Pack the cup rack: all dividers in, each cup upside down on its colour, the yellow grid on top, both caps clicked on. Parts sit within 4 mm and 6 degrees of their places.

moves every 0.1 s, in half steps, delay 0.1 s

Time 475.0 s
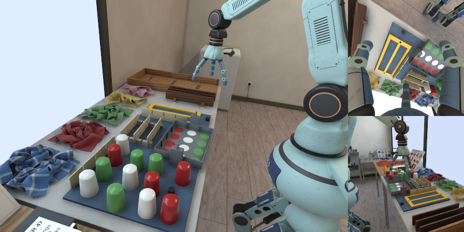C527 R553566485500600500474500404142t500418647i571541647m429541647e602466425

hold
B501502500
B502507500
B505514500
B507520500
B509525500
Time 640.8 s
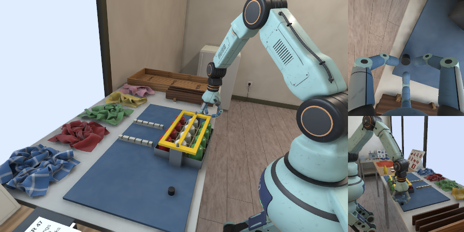C527 R560621490500600499406500534034t500475633i521513632m478513632e577494435

R500518500
R499518498t500506500i496497500m504497500
R499514498
R500508500t500505500m504498500
Rt500503500i496498500m504498500
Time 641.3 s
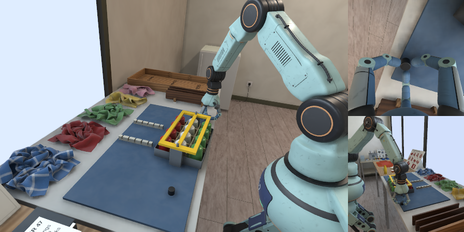C527 R560625490500600499406500535025t500481633i518510632m482510633e576496437

Rt500503500i496498500m504498500
Rt500503500i496498500m504498500
Rt500499500i499500500m501500500
Rt500506495i491495493m510494493
Rt500514490i482489484m519489484
R500492500t500519486i476486478m524486477
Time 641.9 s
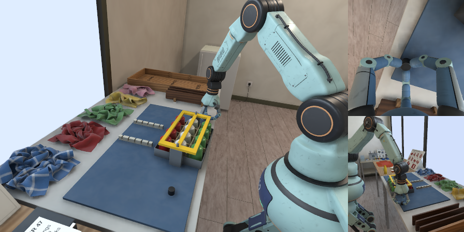C527 R560625490500600499406500535017t500483632i514508631m486508632e576496437

R500482500t500518487i477487479m523487478
R500466500
R498448496
R493424490
R488410484
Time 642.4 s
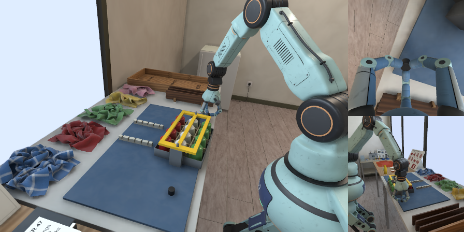C527 R560615490500600500406500535017t500484632i514508631m485508632e578489431

R478416473
R470434461
R457458450
R450476440
R444492432
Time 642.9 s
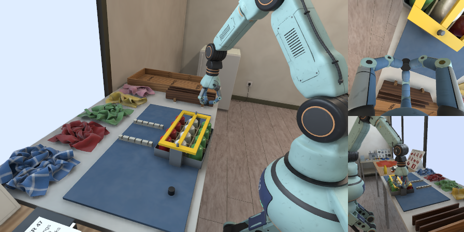C527 R551598479500600500406500535017t500484632i514509631m485508632e577478418

R442504428i478486480
R455512444
R472514465
R488510484
hold
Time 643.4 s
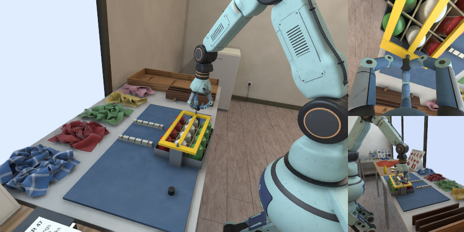C527 R540599465500600500406501535017t500484632i514508631m486508632e573477412

hold
hold
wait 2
R500504500
R500508500
R500508500
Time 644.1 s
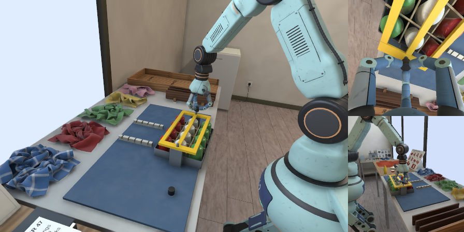C527 R540600465500600499406500535017t500483632i514508631m486508632e572477412

R500508500
R500508500
R500506500
R500504500i479485480
hold
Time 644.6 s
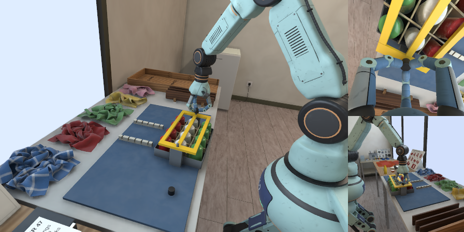C527 R540602465500600499406500535017t500483632i514508631m486508632e572478413

hold
hold
R500504500
R500510500
R500514500
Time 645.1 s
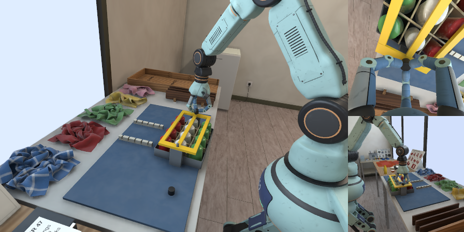C527 R540603465500600499406500535017t500483632i514508631m486508632e571479414

R500514500
R500514500
R500520500
R500522500i477487479
R500524500
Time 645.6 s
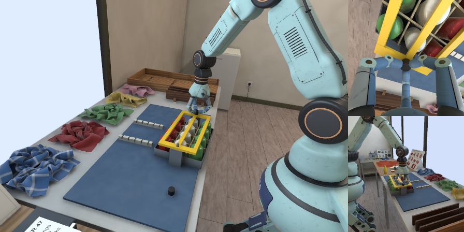C527 R540604465500600500406500535017t500483631i514508631m485508631e571479414

hold
R500524500
hold
hold
R500524500
R500528500
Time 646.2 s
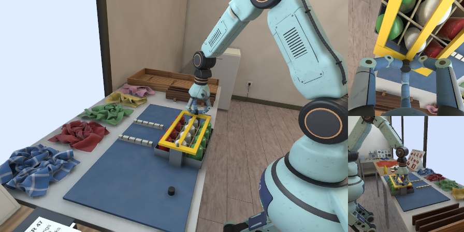C527 R540604465500600500406500535017t500484630i513509630m484507631e571479414

hold
hold
hold
R500514500
R500504500
R501500502
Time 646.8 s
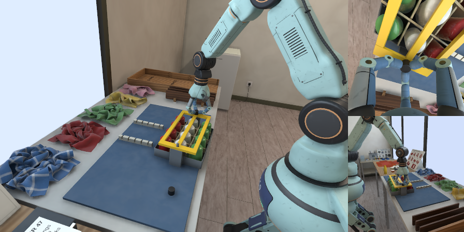C527 R540605465500600500406500535017t500484630i513509630m484507631e571479414

R501496502
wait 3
R500500500t500513491i483488485m520490485
Rt500505497i493496496m508496496
Rt500499500i501500500m499500500
Rt500497500i503502500m498502500
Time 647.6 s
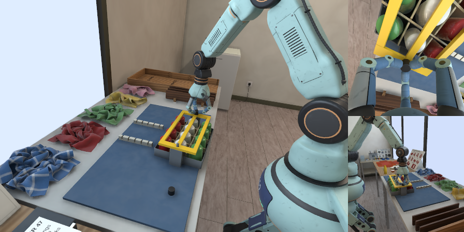C527 R540604465500600500406500535018t500483631i513510631m484507632e571479414

Rt500495500i504502500m496503500
Rt500493501i507503501m495505500
Ri506502501m496504501
R500500500
Ri502500501
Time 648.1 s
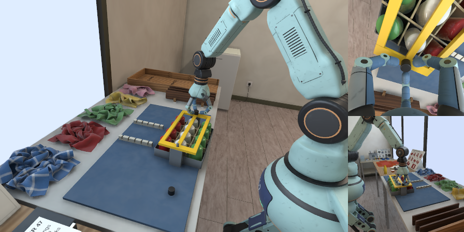C527 R540604465500600499406500535034t500475632i521513632m478512632e571479414

hold
hold
R500488500
R499476498
R498472492
R494474479
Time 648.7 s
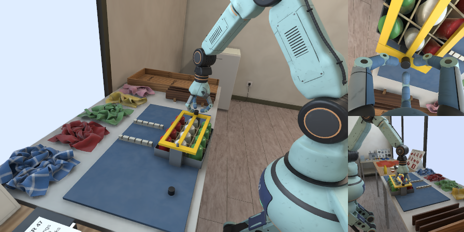C527 R539600464500600500406500535034t500475632i521513633m478512632e572477412

R488484453
R481492429
R477498413
R475500405
R474500402
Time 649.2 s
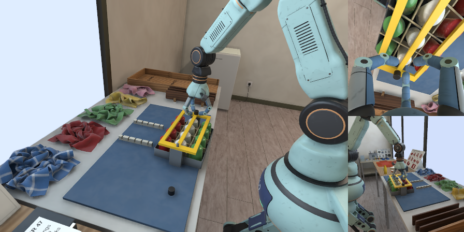C527 R534598444500600500406500535034t500475632i521513633m478512632e573471400

R474500402
R474500402
R474500402
R475500401
R474500402
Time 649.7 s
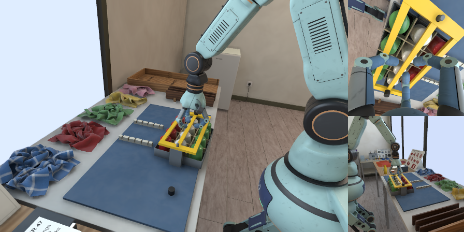C527 R527598417501600500406500535034t500475632i521513633m478512632e573468388

R474500402
R474500402
R474502402
R474504402
R474510403
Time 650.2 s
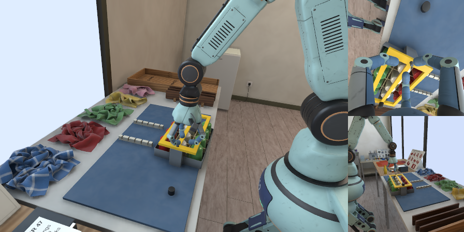C527 R520598390501600501406500535034t500475632i521513633m478512632e571467379

R474522406
R474540412
R479556421
R485570443
R489576463
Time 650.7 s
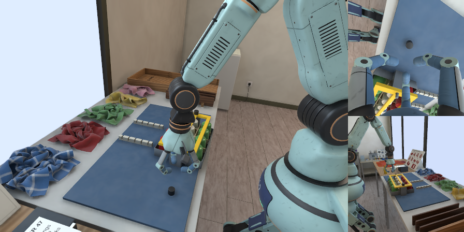C527 R515610368501600501406501535034t500475632i521513633m478512632e559474372

R493564481
R497542495
R500518500
hold
R500500500
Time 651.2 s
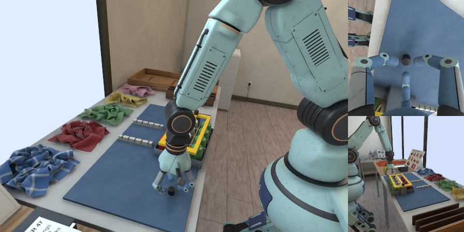C527 R514620366500600500406500535034t500475632i521513633m478512632e551480370

hold
R500502500
R500506500500502500500
R500512500
R500518500
R500520500t500506500i496497500m504498500
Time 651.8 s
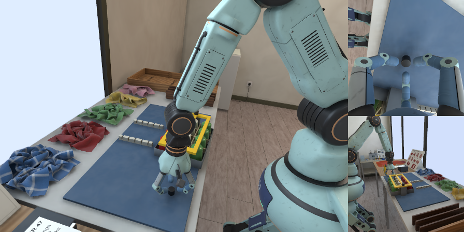C527 R514623366500600500407501536034t500475632i521513633m478512632e549481370

R500514500
R500506500i496497500m504498500
Rt500503500i495497500m504498500
Rt500503500i495498500m504498500
Rt500503500i495498500m504498500
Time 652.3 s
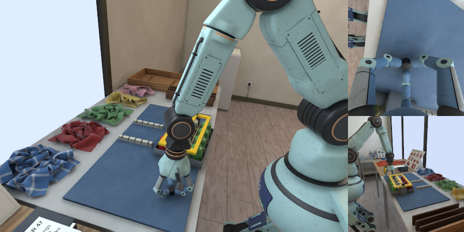C527 R514625366500600500407500536020t500482632i515509633m484509633e548483370

Rt500499500i499500499m501500500
Rt500506496i490494492m510494493
Rt500513490i481489483m519489484
R500494500t500518486i476486477m524486477
R500484500i477486479m523487479
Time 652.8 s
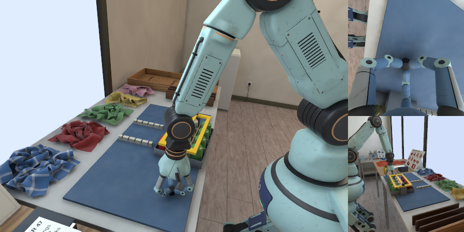C527 R514624366500600500407500536016t500483631i513508631m485508632e548482370

R501470502
R499456503t500517487
R500438509
R501422515
R503422525
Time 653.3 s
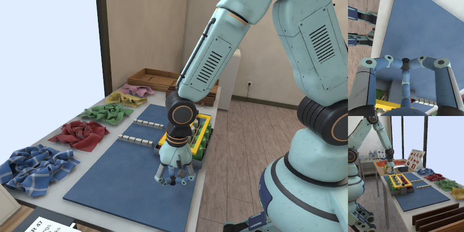C527 R514610368500600500406500535016t500483632i513508632m485508632e559473372

R503434534
R505448547
R506462557
R506480571
R507492581
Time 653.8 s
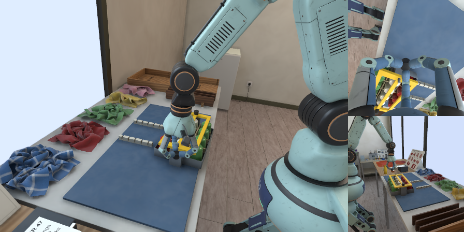C527 R515597381500600499406500535016t500483632i513508632m485508632e570467377

R508502583
R510506578
R506512557
R503512534
R503508514
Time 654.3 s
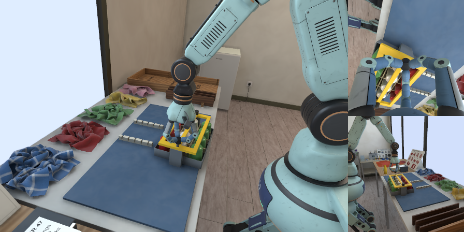C527 R517599399500600499407501536016t500483632i513508632m485508632e569469383

hold
R500500500
hold
hold
R499504498i478485479
R496506497
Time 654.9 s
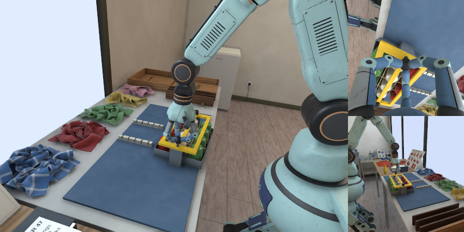C527 R517599399500600500407500536016t500483632i513508632m485508632e568469383

R497506499
R500506500
R500506500
R500506500
R500504500
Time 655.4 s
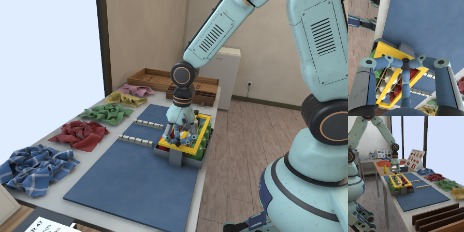C527 R517601399500600500407500536016t500483632i513508632m485508632e567470383

hold
hold
R500506500
R500514500
R500516500
R500514500
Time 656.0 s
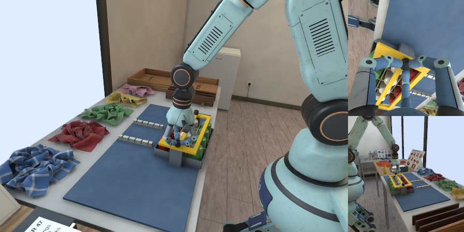C527 R517603399500600500407500536016t500483631i513508632m485508632e565471384

R502516499
R502520499i477486478
R502524499
R502526499
hold
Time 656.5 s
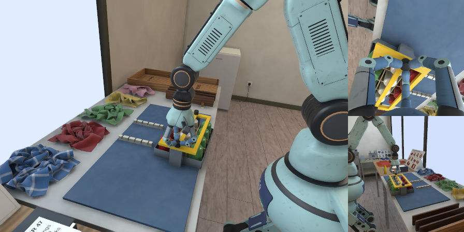C527 R517603399500600500407500536017t500483630i513508631m485508630e565471384

hold
hold
R502512499
R502502499
R502498499
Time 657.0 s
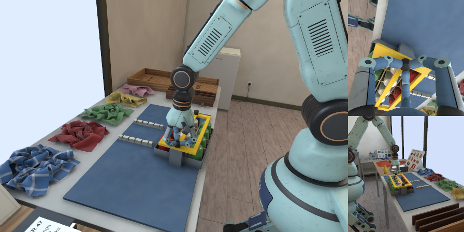C527 R517603399500600500407500536016t500483631i513508631m485508631e565471384

R502496499
R500496500
R500496500
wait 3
R500498500t500513491i482489484m519490485
Rt500505497i493496495m507496495
Rt500499500i501500500m499500500
Rt500497500i503502500m497502500
Rt500495500i504503500m496503500
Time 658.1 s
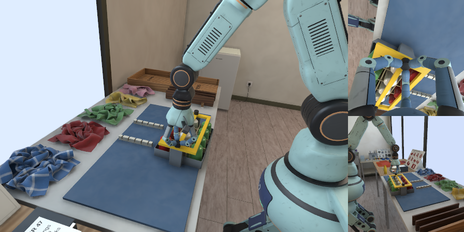C527 R517603399500600500407500536019t500482632i514508632m484508632e565471384

Rt500492500i508505500m493505500
Rt500495501i506503501m496503501
hold
hold
hold
R502490499t500492502i510506504m491505504
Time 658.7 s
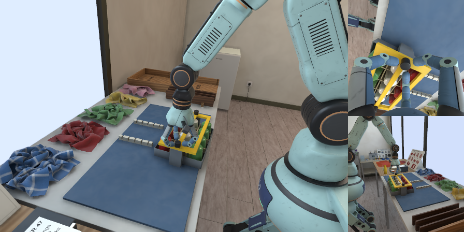C527 R517603399500600500407500536033t500475632i521512633m479512633e565471384

R502474499t500489506i512507507m489507507
R502456499t500490506
R504442498m495503503
R512434496
R523430493t500499500
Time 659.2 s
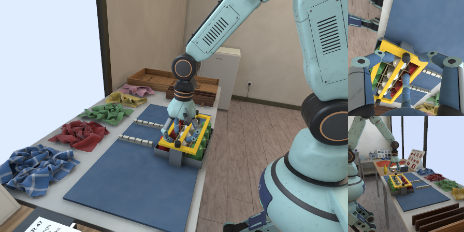C527 R518592399500600500407500535058t500464639i532519640m468519640e575465381

R537442489
R550462484
R564480480t500499501
R573492477
R564498480
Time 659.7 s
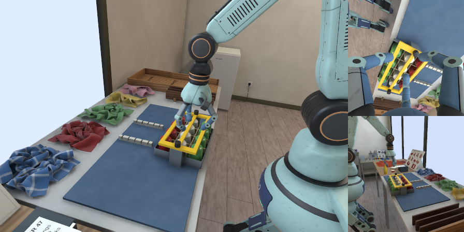C527 R531581395500600500407500535059t500462639i533519640m467519640e594459375

R543500488
R520500495
hold
hold
hold
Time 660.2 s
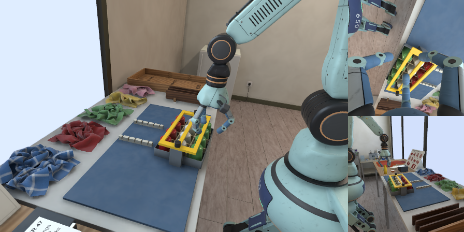C527 R539581392500600500407500536060t500462640i533519640m467519640e599458373

hold
hold
hold
hold
hold
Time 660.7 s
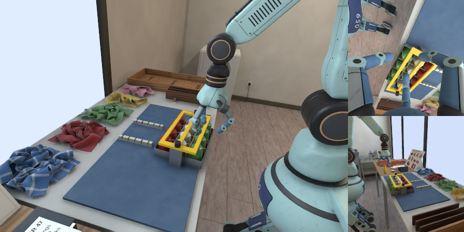C527 R539581392500600500407500536060t500462640i533519640m467519640e598458373

hold
hold
hold
hold
hold
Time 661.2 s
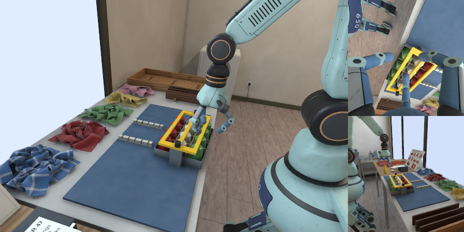C527 R539581392500600500407500536060t500462640i533519640m467519640e598458373

done
